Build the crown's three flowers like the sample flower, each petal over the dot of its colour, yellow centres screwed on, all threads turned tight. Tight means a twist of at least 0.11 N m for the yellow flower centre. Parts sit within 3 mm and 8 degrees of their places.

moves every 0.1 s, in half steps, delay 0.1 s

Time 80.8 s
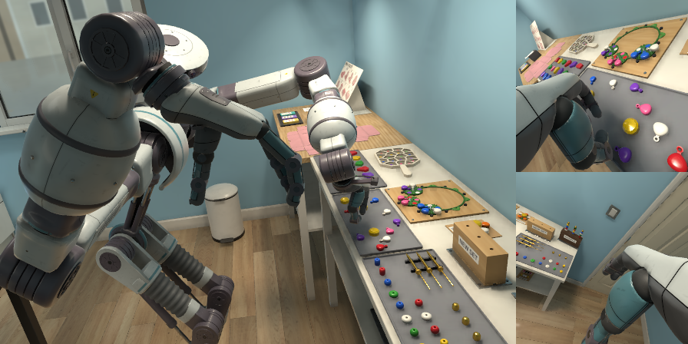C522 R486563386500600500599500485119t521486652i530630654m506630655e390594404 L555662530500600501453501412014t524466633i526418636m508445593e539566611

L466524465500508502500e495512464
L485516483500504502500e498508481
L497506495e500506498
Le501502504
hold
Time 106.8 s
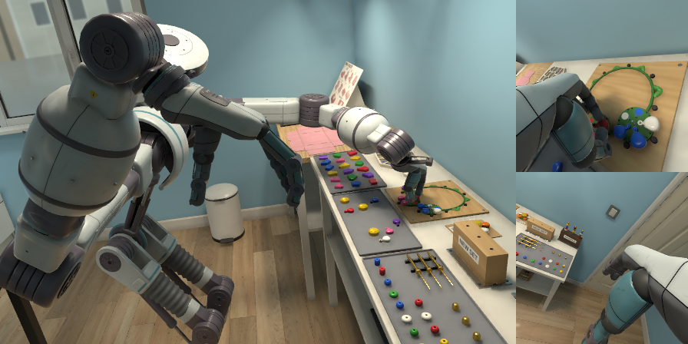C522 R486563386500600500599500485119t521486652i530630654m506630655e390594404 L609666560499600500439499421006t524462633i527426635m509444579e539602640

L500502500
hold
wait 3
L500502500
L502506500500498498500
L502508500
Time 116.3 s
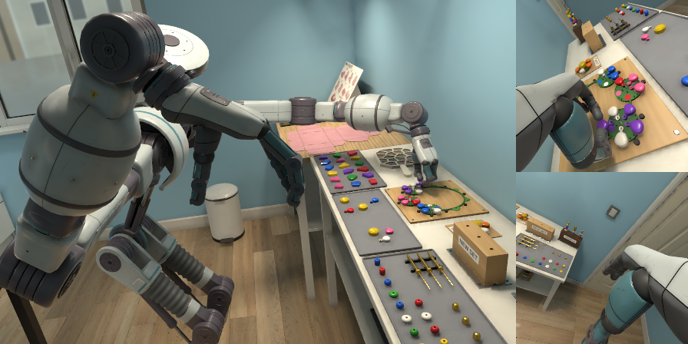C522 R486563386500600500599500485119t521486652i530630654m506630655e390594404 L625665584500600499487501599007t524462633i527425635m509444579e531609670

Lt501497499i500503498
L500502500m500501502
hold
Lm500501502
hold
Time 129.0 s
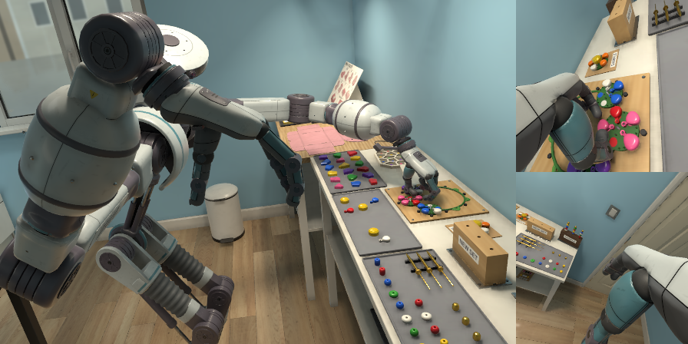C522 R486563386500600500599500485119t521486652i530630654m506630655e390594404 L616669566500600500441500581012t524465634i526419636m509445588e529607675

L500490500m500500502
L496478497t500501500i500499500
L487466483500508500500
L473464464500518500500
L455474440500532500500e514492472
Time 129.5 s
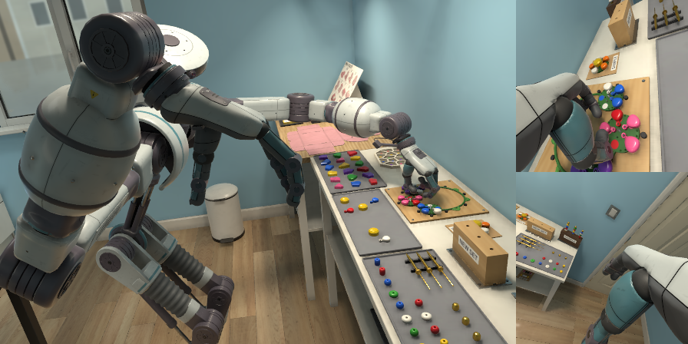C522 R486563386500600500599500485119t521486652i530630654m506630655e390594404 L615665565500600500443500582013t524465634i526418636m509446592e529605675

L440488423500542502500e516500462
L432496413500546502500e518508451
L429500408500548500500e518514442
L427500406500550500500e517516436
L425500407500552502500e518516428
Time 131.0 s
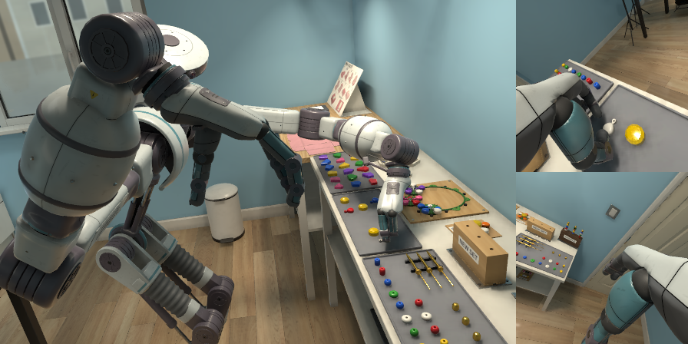C522 R486563386500600500599500485119t521486652i530630654m506630655e390594404 L573667512500600500538500593013t524466634i526418636m509446592e538614635

hold
hold
L496506501500502500500
L493512503
L495520503500502500500
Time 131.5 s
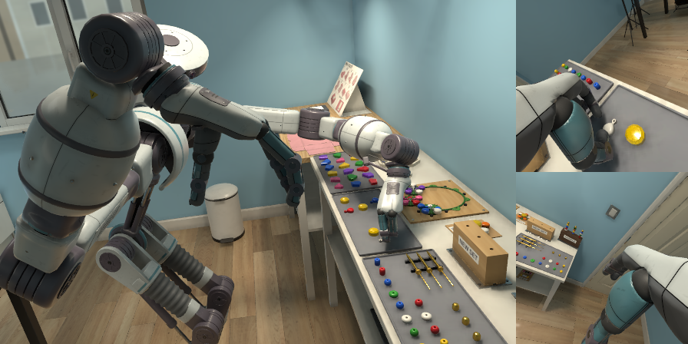C522 R486563386500600500599500485119t521486652i530630654m506630655e390594404 L573667512500600500538500592013t524466634i526418636m509446592e538614635

L500522502t500498500i500502500
L500520500t500495500i500506500
L500512500
Li501506500
L500502500i501506500
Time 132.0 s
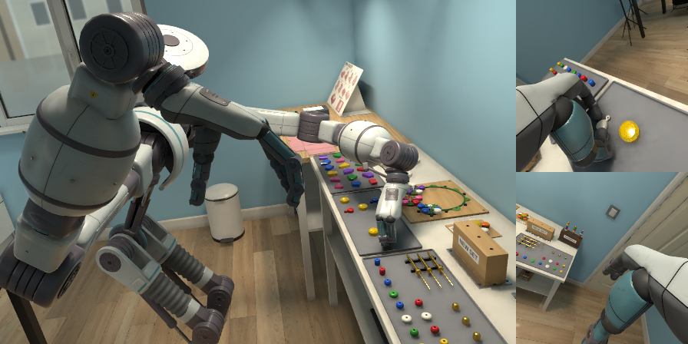C522 R486563386500600500599500485119t521486652i530630654m506630655e390594404 L572672512500600500539500592007t524462634i526423636m509446592e537617635

Lt500503499i500501499
Lt500500498i500502498m500500499
Lt500498498m500500497
Lt500497499i500503499m500501496
Li500504499m500500496
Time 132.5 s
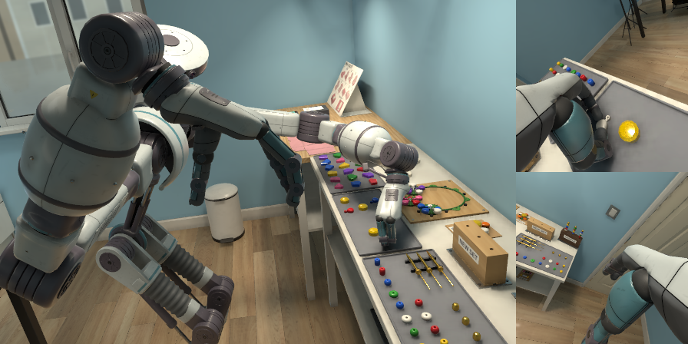C522 R486563386500600500599500485119t521486652i530630654m506630655e390594404 L572672512500600500539500592006t524463632i527426635m509446591e537617635

Lt501496499i501505499m500500496
Lt501495499i501505498m500500496
Lt501494499i501506498m500500496
L500500500t501493498m500500497
L500492500i501507497m500499497
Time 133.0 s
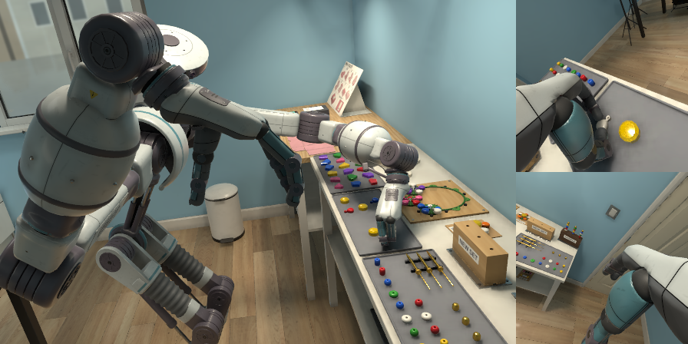C522 R486563386500600500599500485119t521486652i530630654m506630655e390594404 L572672512500600500539500592006t524462633i527427635m509446585e537617635

L502482502500498500500e503484505
L516468513500488500500t501492497m500499497
L533462529500478500500
L554462547500464502500
L567466560500452500500
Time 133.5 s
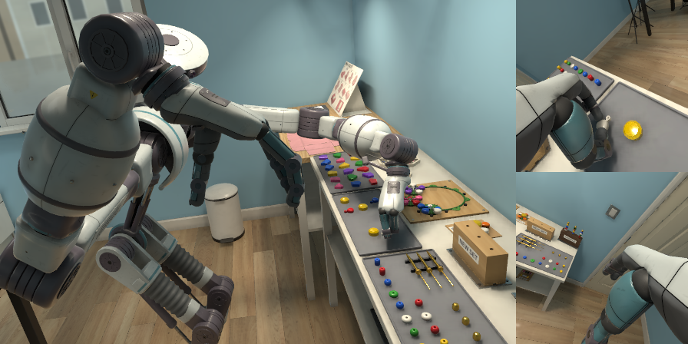C522 R485563386500600500599500485119t521486652i530630654m506630655e390594404 L575666515500600500532499595006t524462634i527427636m509445580e537613639

L578480571500444500500e496472573
L581492573498440500500e494474568
L583500574498440500500m500500499e491476564
L584498572500440498500e489478555
L583502574500440498500e491482547
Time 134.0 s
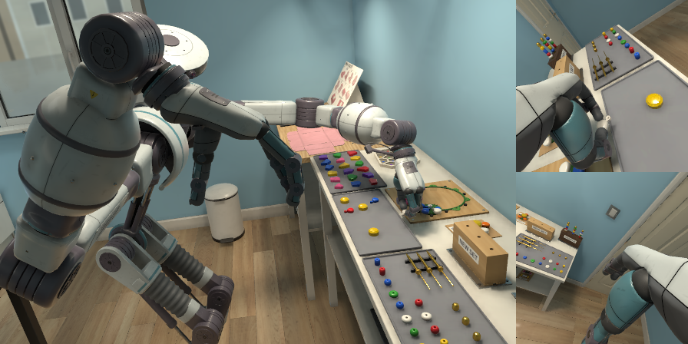C522 R486563386500600500599500485119t521486652i530630654m506630655e390594404 L595662533499600500482500598006t524462634i527427636m509444580e536606656

L581502573500440498500
L578504569500444498500
L569506561500450498500
L552516545502462498500
L535522531503474496500
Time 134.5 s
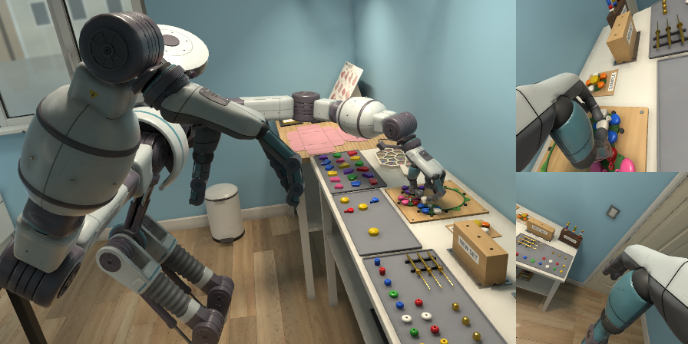C522 R486563386500600500599500485119t521486652i530630654m506630655e390594404 L616662551499600499436500577006t524462634i527427636m509445579e534603665

L518522514502486498500e498502502
L505516505
L500510500500500498500
hold
hold
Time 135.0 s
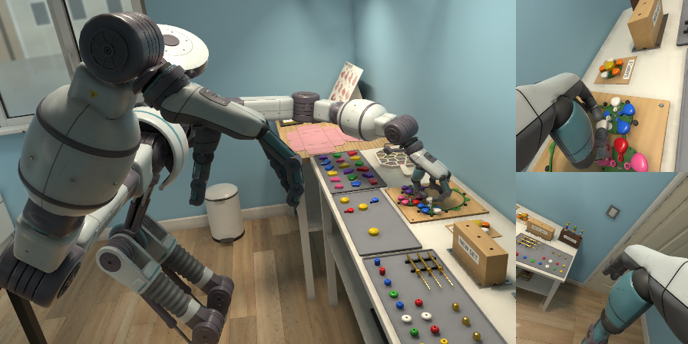C522 R486563386500600500599500485119t521486652i530630654m506630655e390594404 L621667556500600500427500568006t524462634i527427636m509445579e534604665

L500500498
hold
hold
hold
L500502500
L500506500
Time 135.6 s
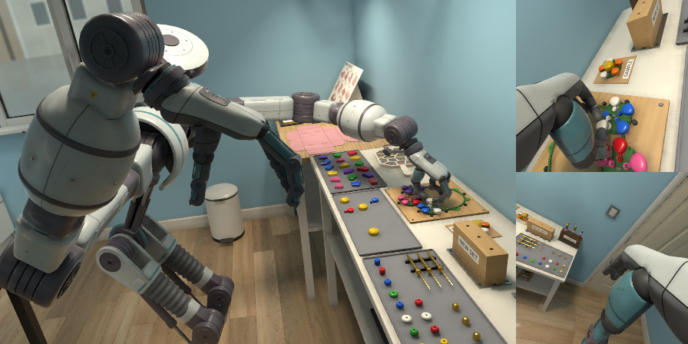C522 R486563386500600500599500485119t521486652i530630654m506630655e390594404 L621667555500600500427500568006t524462634i527427636m509445579e534604665

L500510500
L500510500
hold
hold
hold
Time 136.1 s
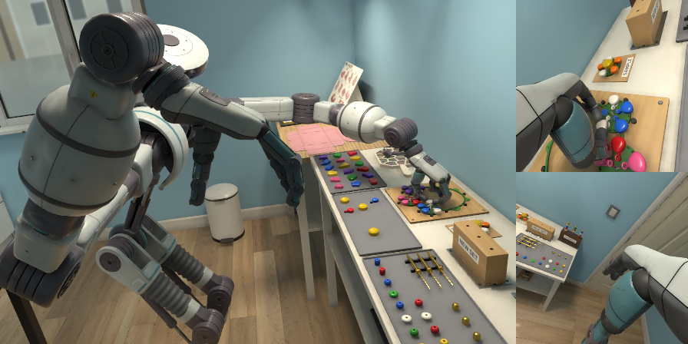C522 R486563386500600500599500485119t521486652i530630654m506630655e390594404 L621669555500600500427500568006t524462634i527427636m509445579e533605665

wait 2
L500502500
Lt501494498i501506498
L500504500t500498499i500502499
Lt500501500i500499500
hold
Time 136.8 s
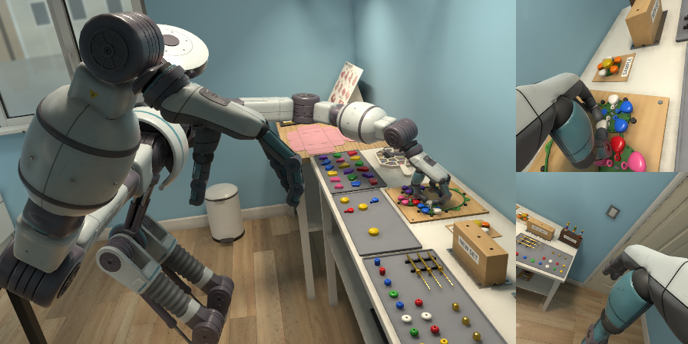C522 R486563386500600500599500485119t521486652i530630654m506630655e390594404 L621669555500600500427500568006t524462634i527427636m509445579e533605665

Lt500501500i500498500
Lt500502500
Lt500504500i499497500
Lt500504500i499493500m500501504
Lt500501500m500501508
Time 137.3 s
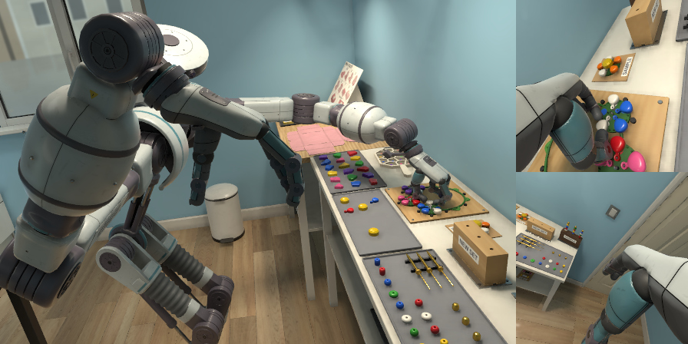C522 R486563386500600500599500485119t521486652i530630654m506630655e390594404 L621669555500600500427500568011t524466633i526424636m509445579e533605665

Lt500499500i499494500m500502509
L500502500i500498500m499500508
L500500500t500499500m499500506
L500490500
L498478502t500501500i500499500
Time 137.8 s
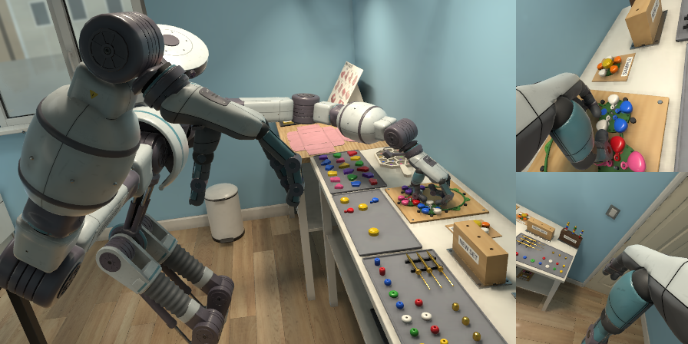C522 R486563386500600500599500485119t521486652i530630654m506630655e390594404 L621669555500600500427500568013t524465633i526418635m508446591e533605665

L481468502500506500500t500501500i500500499
L458464504500516500500e492482531
L433472509500524502500i500501500e487482544
L412482511500532502500e482490551
L400494513500538502500e474502558
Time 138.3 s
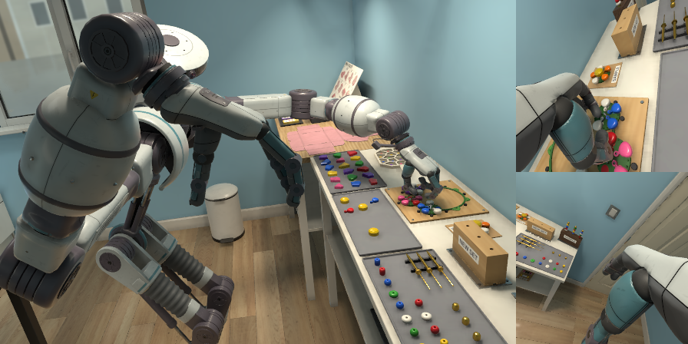C522 R486563386500600500599500485119t521486652i530630654m506630655e390594404 L610662557500600500436500577013t524466633i526418635m508446592e532601671

L395498514500540502500e473508556
L391502513500540502500e473508552
L389500513500540502500e474506548
L391500513499540504500e478504538
L393502513501540504500e479506535
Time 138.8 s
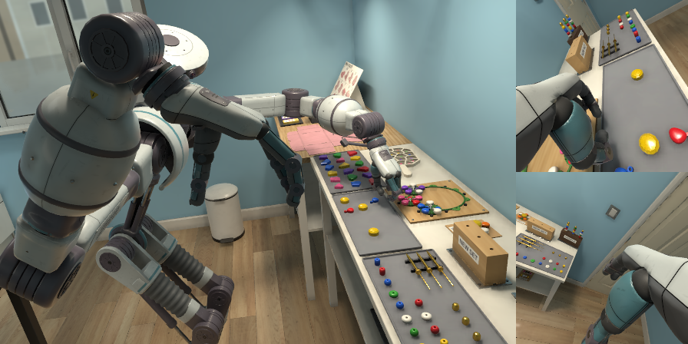C522 R486563386500600500599500485119t521486652i530630654m506630655e390594404 L582661560502600500467501595013t524466633i526418635m508446592e525602685

L400512511501538504500e480512531
L411520509499534504500e483514523
L431526507500526502500
L452524505500518502500
L475516503
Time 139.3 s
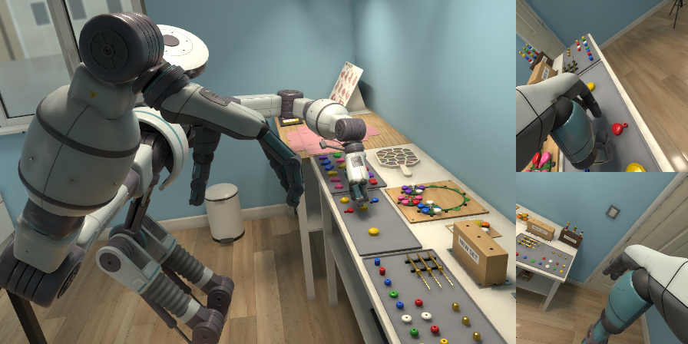C522 R486563386500600500599500485119t521486652i530630654m506630655e390594404 L560665562501600500496500600013t524466633i526418635m508446592e520605693

hold
L500502500
hold
hold
hold
L496504501500498500500
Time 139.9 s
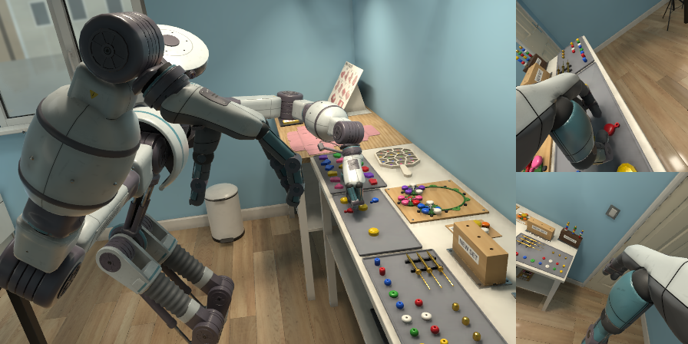C522 R486563386500600500599500485119t521486652i530630654m506630655e390594404 L558667562500600500498500600013t524466633i526418635m508446592e519606694

L493512503500496500500
L495520503500496500500
L498524500t500498500i500502500
L498520500t500495500i500505500
L500514500
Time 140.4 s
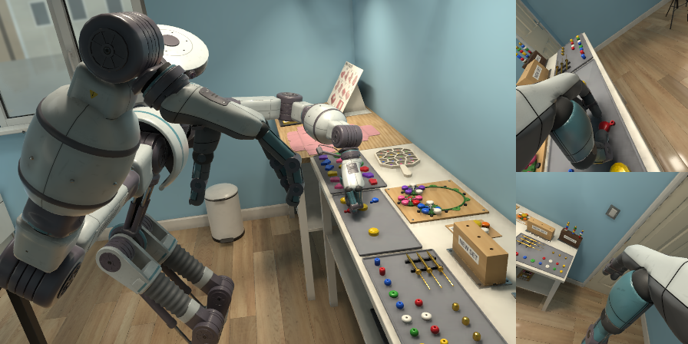C522 R486563386500600500599500485119t521486652i530630654m506630655e390594404 L557671563500600500495500600012t524465633i526419635m508446592e518608694

Li500505500
L500502500i500505500
Lt500499500i500505500
Lt500501499i500501499
Lt501498498i501502498m500500498
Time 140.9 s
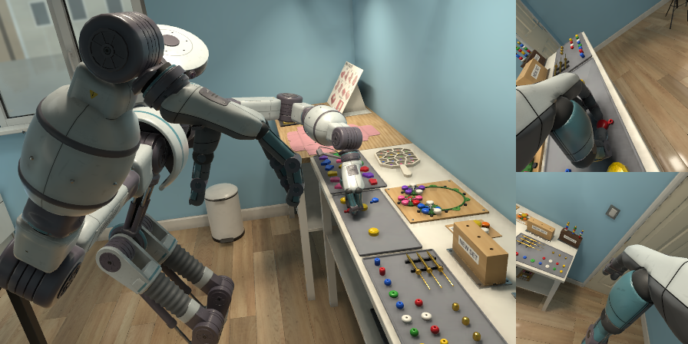C522 R485563386500600500599500485119t521486652i530630654m506630655e390594404 L557672563500600500496500600006t524462634i526425636m508446592e518609694

Li501502498m501500496
Lt501495498i501505498
Lm500500496
Lt500496499i500504499m500500496
Lm500500496
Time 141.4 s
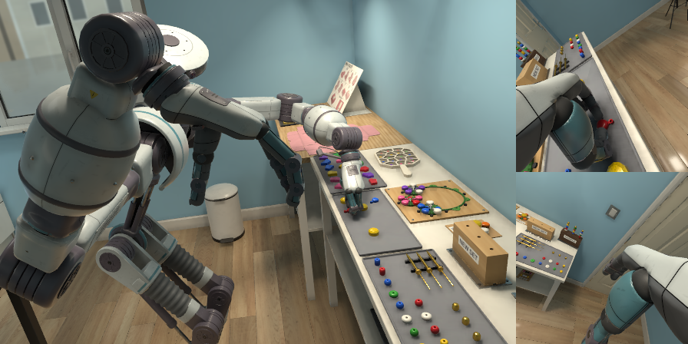C522 R486563386500600500599500485119t521486652i530630654m506630655e390594404 L557672563500600500496500600006t524462633i527425635m509446587e518609694

L500498500m500500496
L500492500m500499497
L504482501500498500500
L522470504500486500500e501480504
L543462509500470500500e501474506
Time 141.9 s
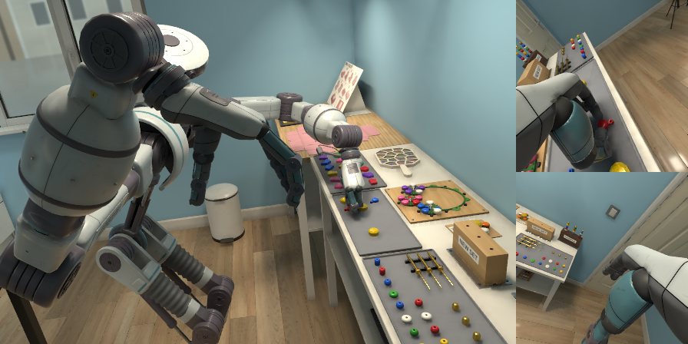C522 R486563386500600500599500485119t521486652i530630654m506630655e390594404 L558670563500600500494500600007t524462633i527425636m509445582e518608694

L569460514500450500500e501470506
L590466518500436500500e504474501
L604478521500426498500m500500499
L608494522502422498500t501495498i501505498
L612500522500420498500m500499498
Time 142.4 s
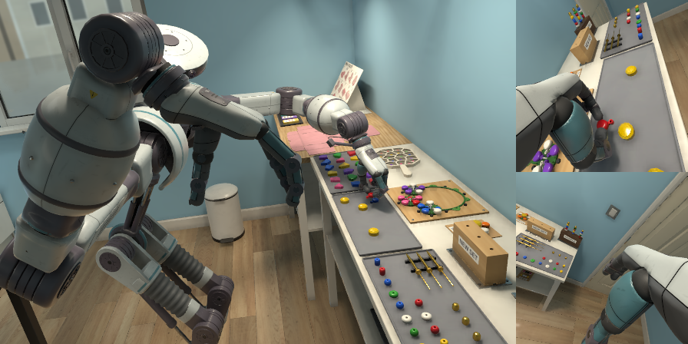C522 R485563386500600500599500485119t521486652i530630654m506630655e390594404 L579662568499600500444499583007t524462633i527425636m509445582e519602695

L610502522500422498500t501494498i501506498m500499498e521504465
L604504523501426496500t501493497i501507497e524502460
L592506518503434496500t501492497m500500499e525504456
L571516514503448496500m500500499
L547522509503464496500
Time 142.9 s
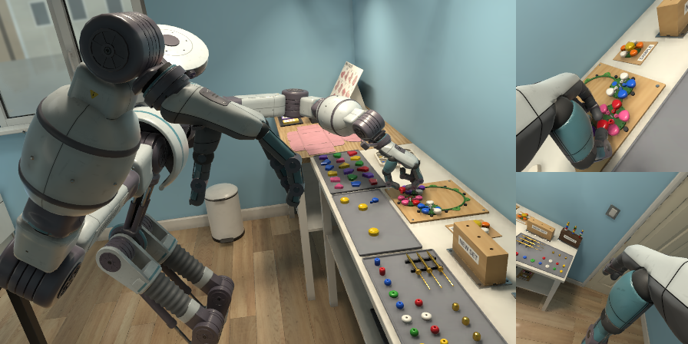C522 R486563386500600500599500485119t521486652i530630654m506630655e390594404 L605662573498600499405499533007t524462633i526425636m509444579e525603685

L524522505503482496500
L508516502
L500510500t501494498i501506497
Lt501496499i501504498
L500502500m500500501
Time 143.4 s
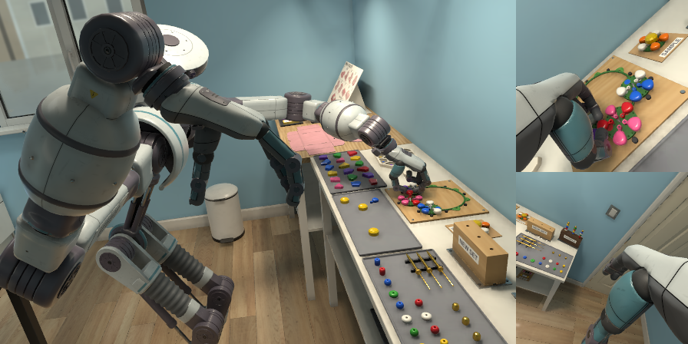C522 R486563386500600500599500485119t521486652i530630654m506630655e390594404 L610667574500600500402500521007t524462633i527425636m509444579e527606681

L500502500m500501502
hold
Lt500496498
hold
hold
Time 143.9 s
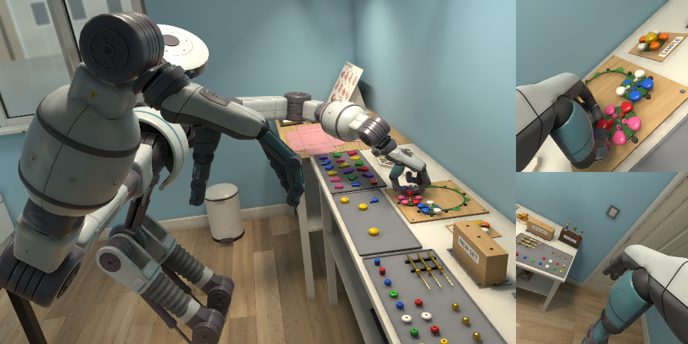C522 R486563386500600500599500485119t521486652i530630654m506630655e390594404 L610667574500600500402500521007t524462634i527425636m509445581e527606681

hold
L500504500
L502506500
L502508500
L500508500
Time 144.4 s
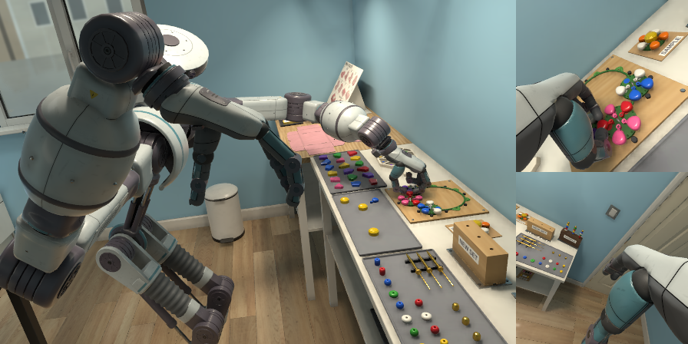C522 R486563386500600500599500485119t521486652i530630654m506630655e390594404 L610668574500600500402500521007t524462634i527425636m509445581e527606681

hold
hold
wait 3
L500502500
L500504500t500497499i500503499m500500501
L500504500t500499500i500501500
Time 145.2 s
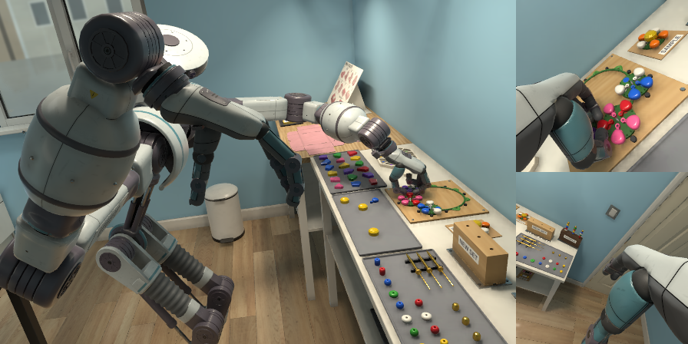C522 R486563386500600500599500485119t521486652i530630654m506630655e390594404 L610669574500600500402500521007t524462634i527425636m509445581e526607681

L500504500t500501500i500499500m500500499
Lm500500499
Lt500502500i500498500
hold
Lt500504500i499496500
Li499494500
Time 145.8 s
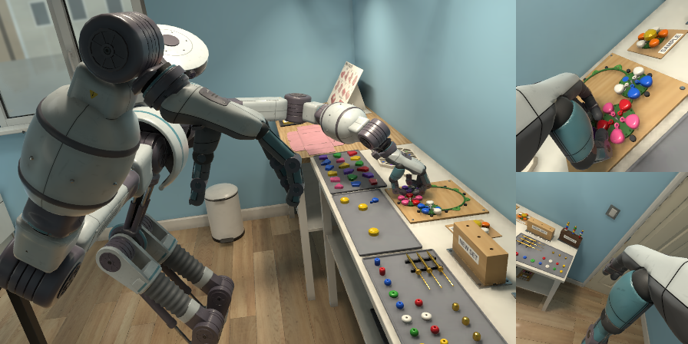C522 R486563386500600500599500485119t521486652i530630654m506630655e390594404 L610669574500600500402500521009t524464634i527424635m509445580e526607681

Lt500502500
Lt500499500i500496500m500501504
Li500499500m500500507
Lm500500508
Lt500499500m500500507
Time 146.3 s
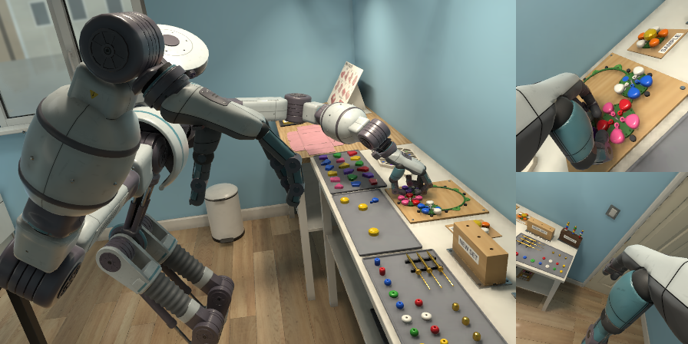C522 R486563386500600500599500485119t521486652i530630654m506630655e390594404 L610669574500600500402500521013t524466634i526418635m509446584e526607681

L500498500m500500505
Lm500500503
Lm500500502
hold
hold
L500490500
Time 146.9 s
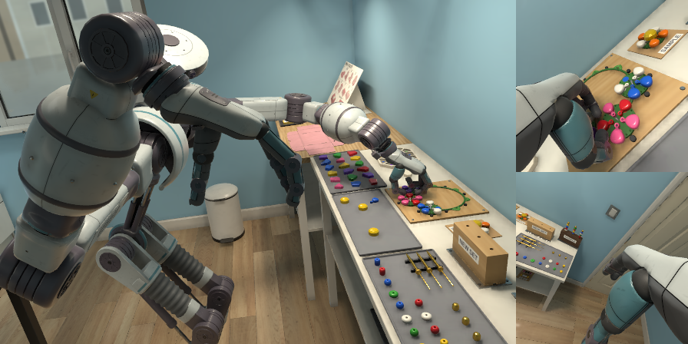C522 R486563386500600500599500485119t521486652i530630654m506630655e390594404 L610669574500600500402500521012t524465634i526418635m509446593e526607681

L498478502500502500500t500501500
L481466502500516500500e494478521
L460464504500536502500e484474540
L435472507498558502500e470478559
L416486510498574502500e462484566
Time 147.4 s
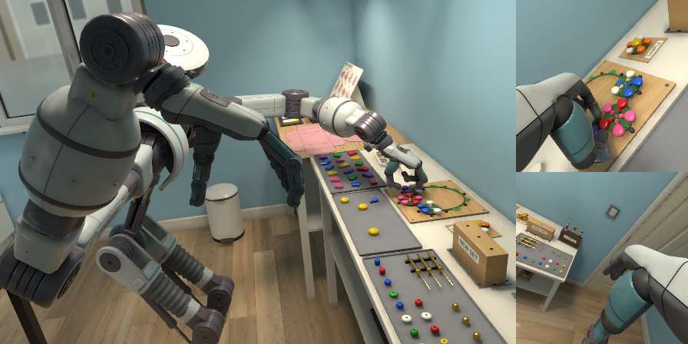C522 R486563386500600500599500485119t521486652i530630654m506630655e390594404 L604662575500600501408500538013t524466634i526418635m509446593e525603685

L410506511498580502500
L417518508498578502500
L434526505500562502500
L455526503500542502500
L475518501499522504500
